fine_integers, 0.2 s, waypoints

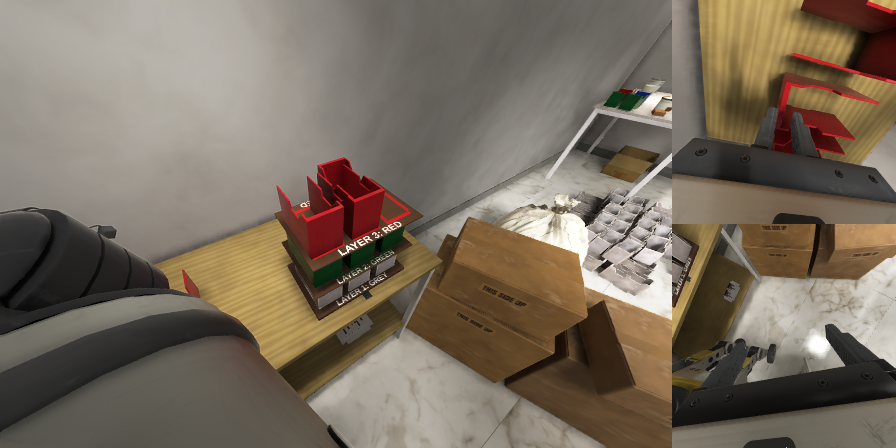R 267 -362 405, 37 14 -92, 36 -93 0, 110. L -15 682 152, 0 -1 -100, -32 -95 1, 21. Base. Head 38 43. Camera 105 51 642, 58 45 -68, 62 -79 0
26662,-36167,40513,-29579,-5462,-6029,11000,-1455,68165,15177,30946,-5002,94,2113,0,0,0,6644,7511

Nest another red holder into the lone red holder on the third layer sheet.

26618,-36204,40489,-29642,-5334,-6016,11000,-1466,68248,14819,30969,-5041,57,2113,1,2,1,6579,7503
